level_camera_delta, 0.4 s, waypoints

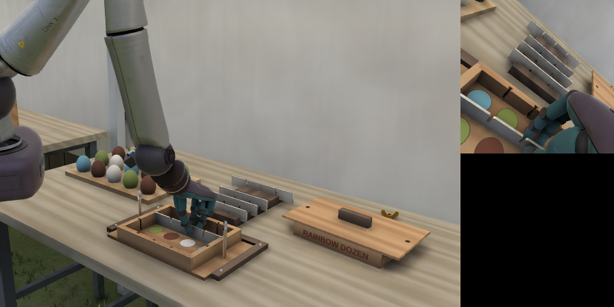R -71 478 990, 5 100 5, 60 -7 80, 5, tips 15 36 125, 25 55 126, 5 56 125, -10 43 56, -22 41 51. Base. Camera 515, 1 29 96, 100 -3 0

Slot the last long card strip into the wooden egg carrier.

R528465538499500501512t500496500i499508499m501507500r500497507l501498505
